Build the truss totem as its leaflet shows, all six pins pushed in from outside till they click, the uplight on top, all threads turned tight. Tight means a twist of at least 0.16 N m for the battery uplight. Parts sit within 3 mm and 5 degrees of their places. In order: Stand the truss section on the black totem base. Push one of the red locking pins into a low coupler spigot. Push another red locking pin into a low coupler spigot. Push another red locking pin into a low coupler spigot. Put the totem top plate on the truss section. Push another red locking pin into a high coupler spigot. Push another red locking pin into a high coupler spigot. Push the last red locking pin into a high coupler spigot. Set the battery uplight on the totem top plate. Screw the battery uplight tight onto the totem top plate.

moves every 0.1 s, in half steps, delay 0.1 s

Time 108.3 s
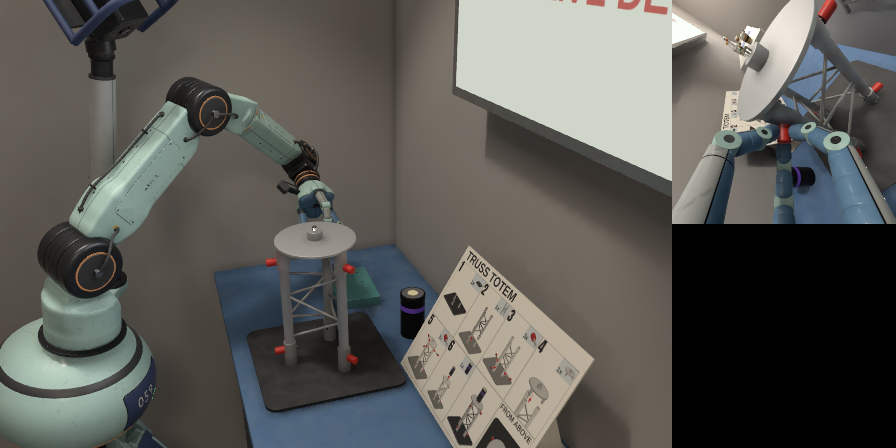C524 R492650576528541413482591537012t500486645i512508646m488507646e429576573

R504496513
R509492531t500500499i499499499m501499499
R515490546502500501500t500494500i506502500m494503500
R522494550507500504500t500480501i519510500m483510501
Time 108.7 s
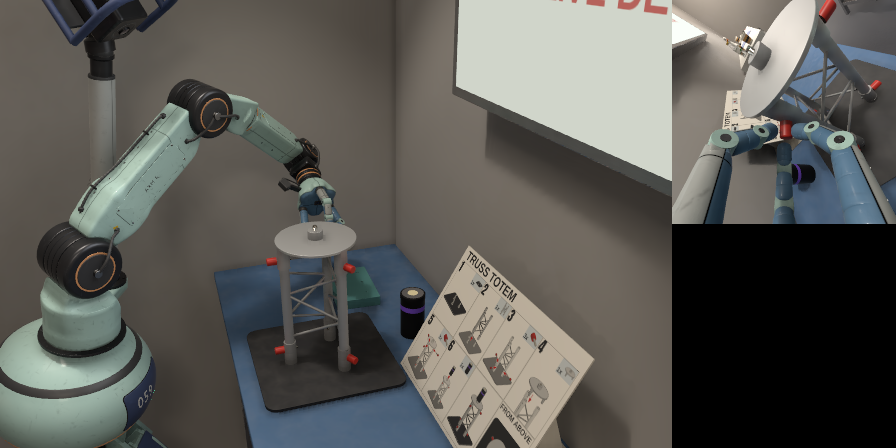C524 R492649579527541413482591538018t500484645i514510646m486509646e430578575

R533512537518500514500t500474501i524513500m477513501
R545530512531500521500i518510500
R563550487545500527500t500490500
R579564472558502530500
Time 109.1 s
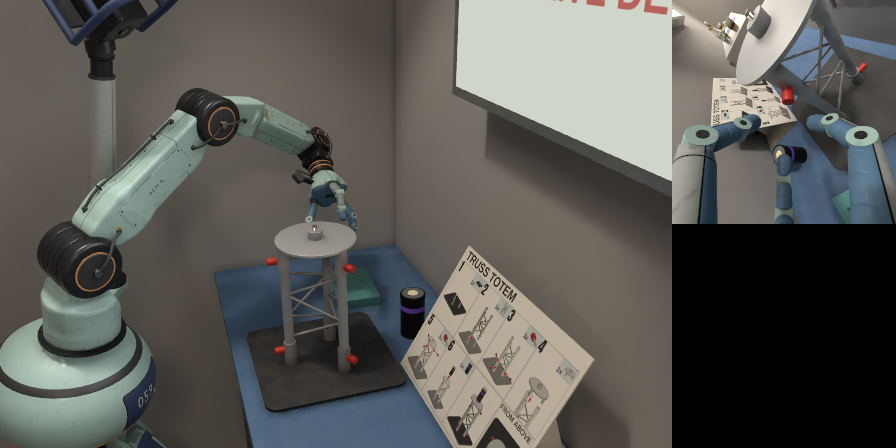C524 R499652587523554419475583549064t500459646i535521646m466520647e433583577

R592568466566504527500i501500500
R599566466571506524500
R599564468570506520500
R598558471566504513500
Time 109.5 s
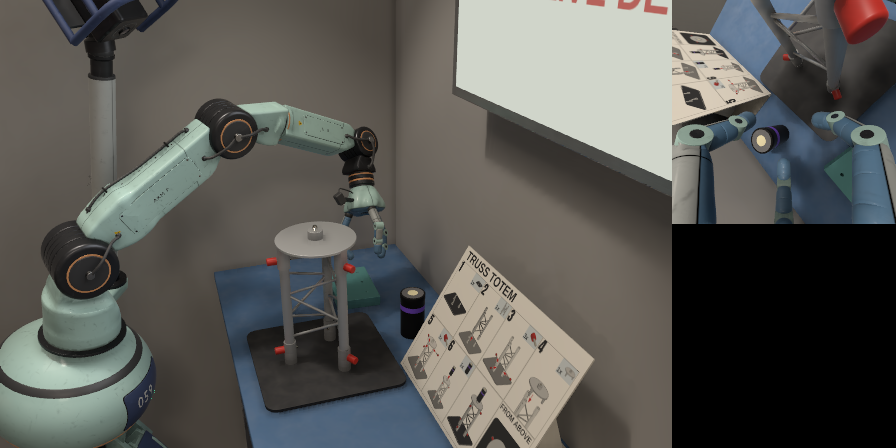C524 R517667582506587451463547580071t500456646i538522646m462522647e445588565

R580546474554502506500
R560534475542500501500
R539522483529500498500
R526516489520502499500
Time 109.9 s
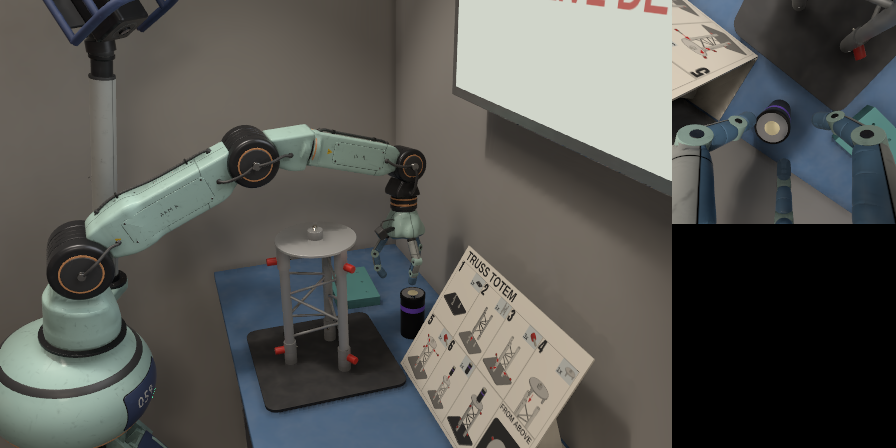C524 R534677577499599489462510592071t500456646i538522646m462522647e456598553

R516510491512502499500
R510504493508500498500
hold
hold
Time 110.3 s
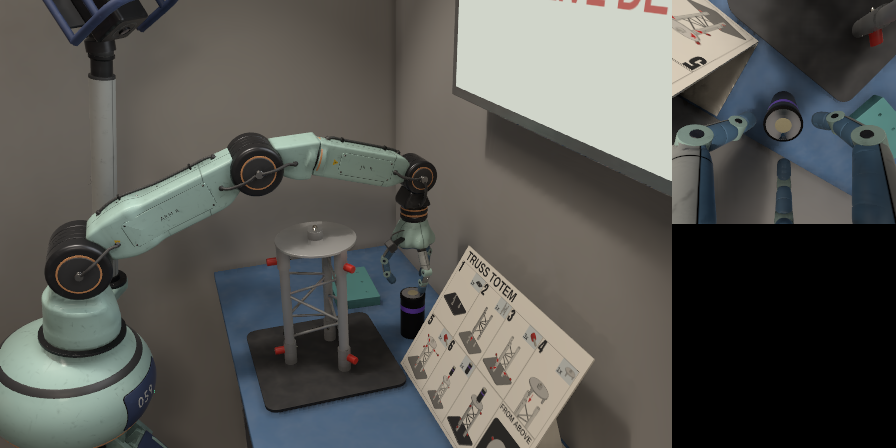C524 R539680575499600499463501593071t500456646i538522646m462522647e458600549

hold
hold
hold
R501518502
R501538502
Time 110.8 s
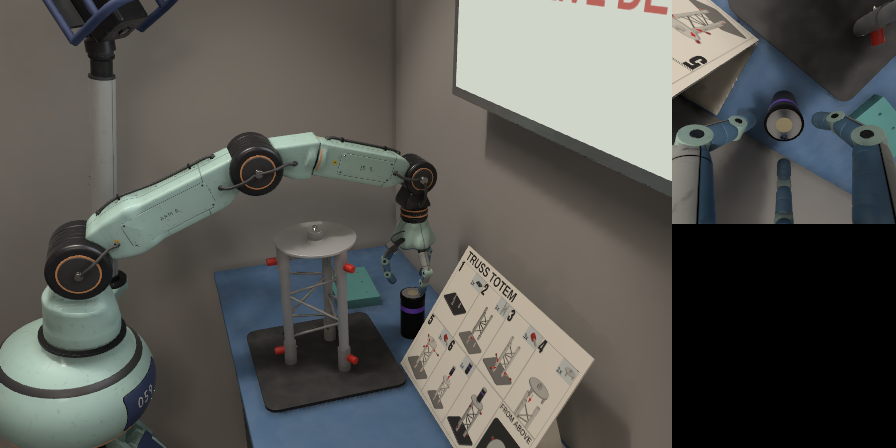C524 R539680575500600500463500593071t500456646i538522646m462522647e458600549

R501548502
R500548500
R500536500
R500522500
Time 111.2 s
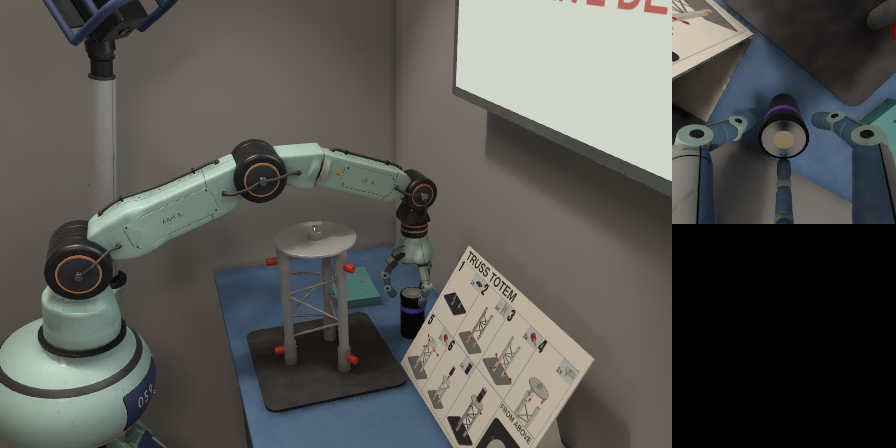C524 R539690575499600500463500593071t500456646i538522646m462522647e459603550

R500510500
hold
hold
Rt500505500i496498500m504498500
hold
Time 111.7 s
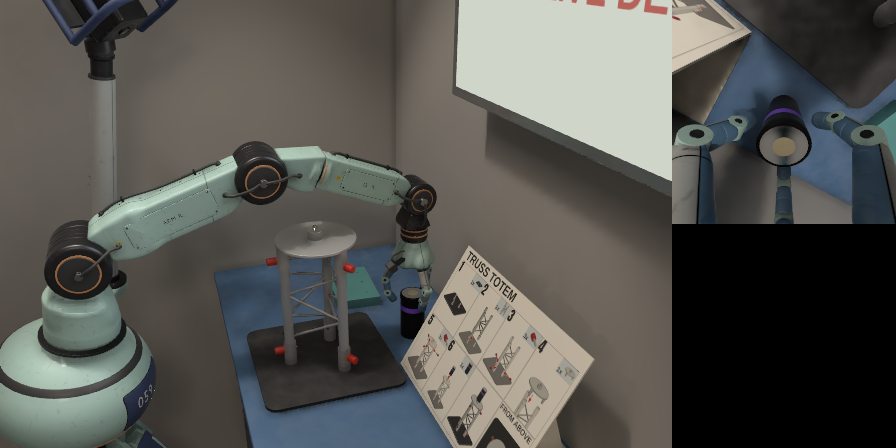C524 R539692575500600500463500593071t500456646i538522646m462522647e459604550

Ri496498500m504498500
Rt500504500i496497500m504497500
Rt500504500i496497500m504497500
Rt500504500i496498500m505497500
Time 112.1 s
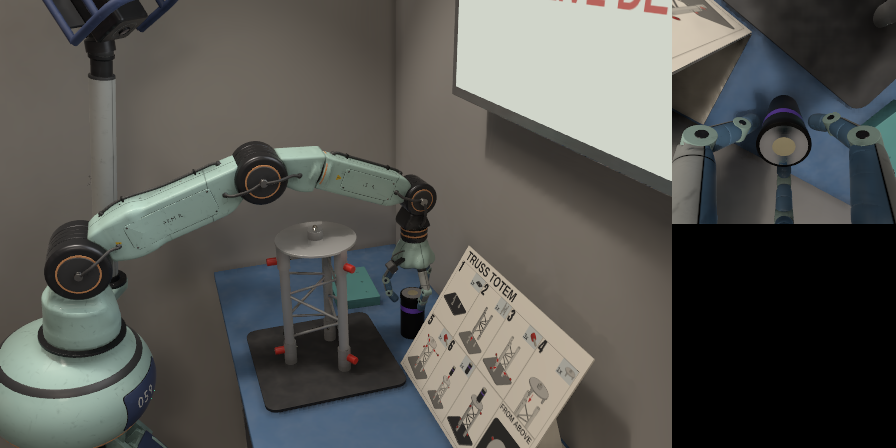C524 R539692575500600500463500593061t500461646i533520646m467519647e459604550

Rt500504500i496498500m505498500
Rt500501500i496498500m500501500
Rt500503499i496498499m505497498
Rt500508498i490494497m512493496
Rt500513496i484491494m518489493
Rt500513496i484491494
Ri484491494m517490494
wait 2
R500484500
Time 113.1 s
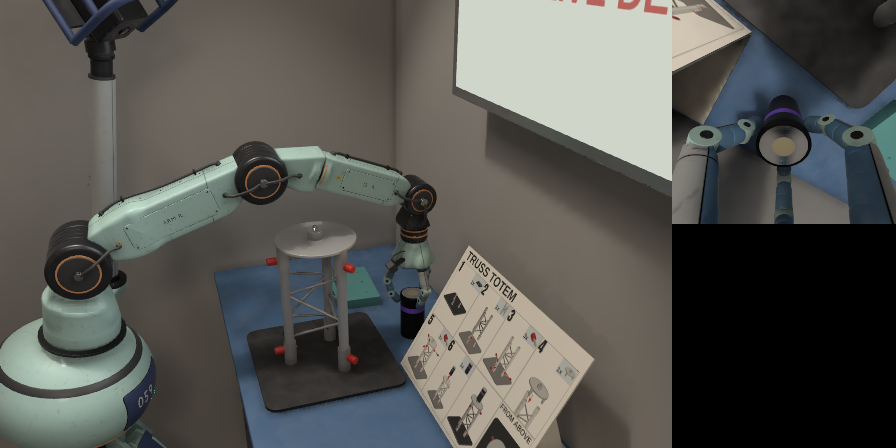C524 R539692575500600500463500593052t500466646i529517646m470517646e459605550

R500466500
R498448501
R494438502500496500500
R484426509500484500500
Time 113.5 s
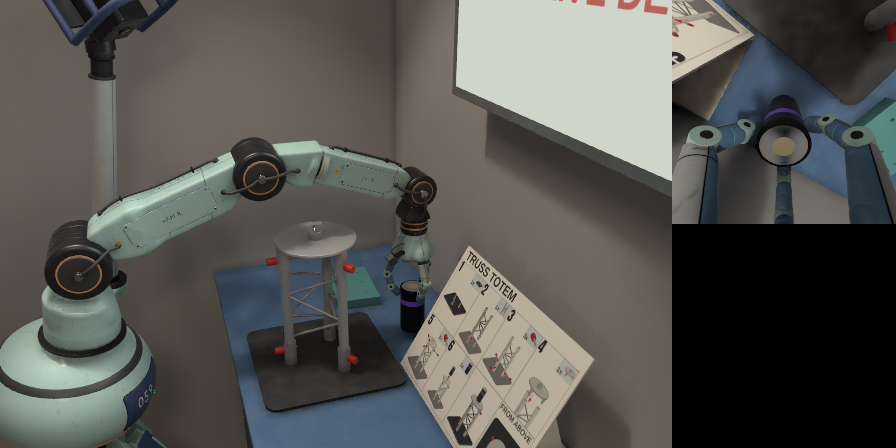C524 R539686575500600500463500593052t500466646i529517646m470517646e458602549

R468420519500472500500
R449414533500462500500
R437412542501454502500
R430408546501454502500
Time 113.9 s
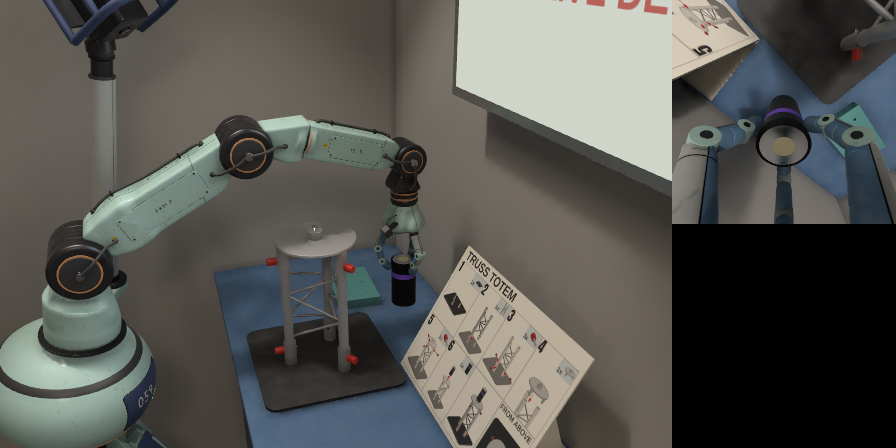C524 R532669579500600500446501584052t500466646i529517646m470517646e452589550

R428406541501456502500
R428404532501458502500
R428402524501458502500
R425402515501460502500
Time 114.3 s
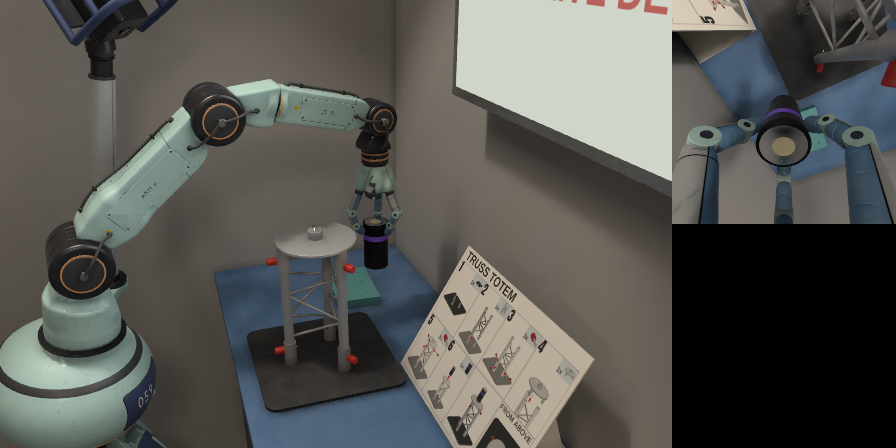C524 R517649588500600500421500561052t500466646i529517646m470517646e439573551

R425402506501462502500
R426402494501462502500
R425402483501462502500
R428406466501462502500
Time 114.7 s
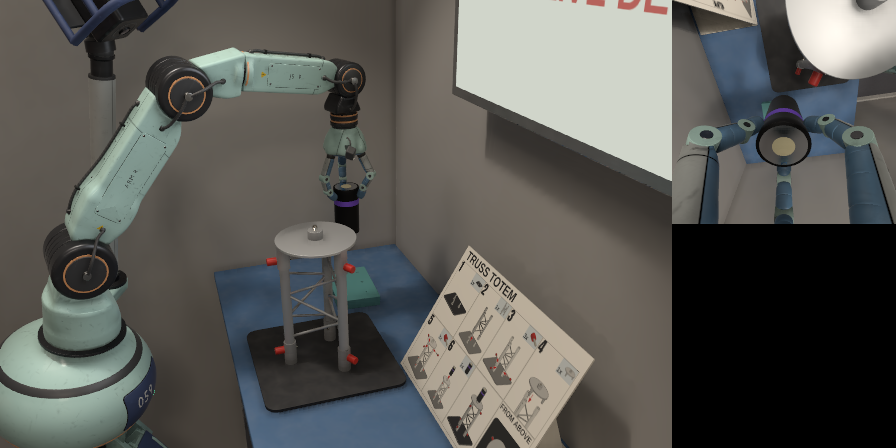C524 R501628590500600500406500535052t500466646i529517646m470517646e425560546

R432412450501464502500
R445426430501468502500
R459444414501472502500
R480470404499478502500
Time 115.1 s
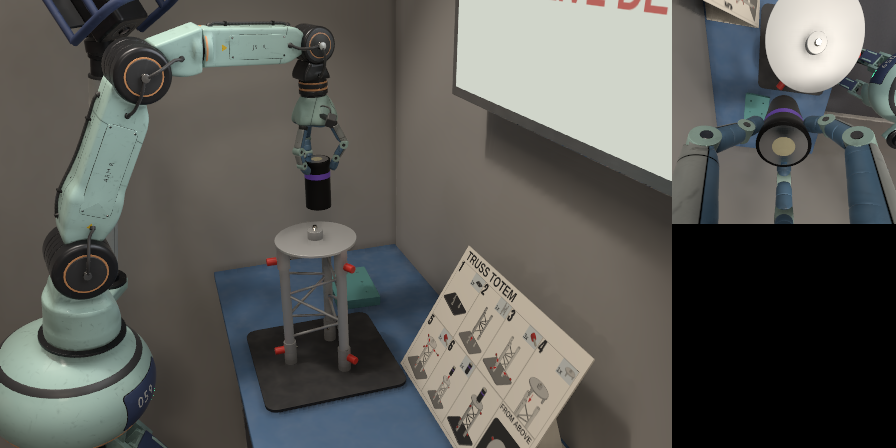C524 R486610579500600500400500509052t500466646i529517646m470517646e410550537

R496492402498484501500
R508506417500492500500
R511510437m516489494
R509510458498498501500
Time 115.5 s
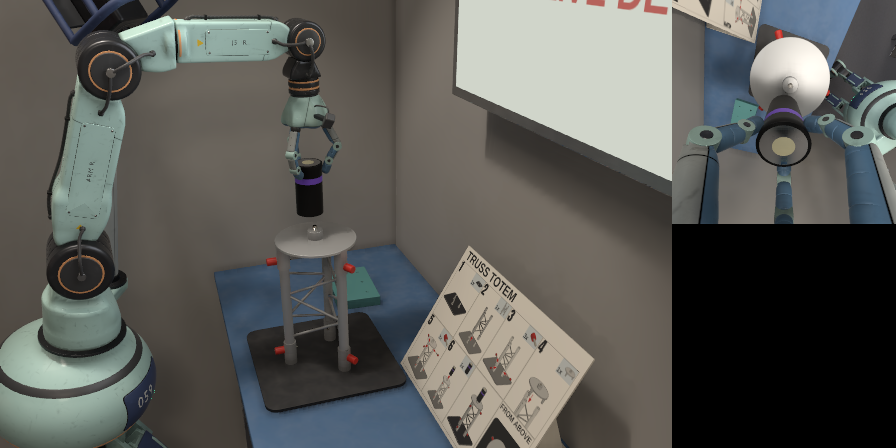C524 R484607560500600501400500497052t500466646i529517646m470517646e402547529

R507508473
R504504484
R502502491
R501500496
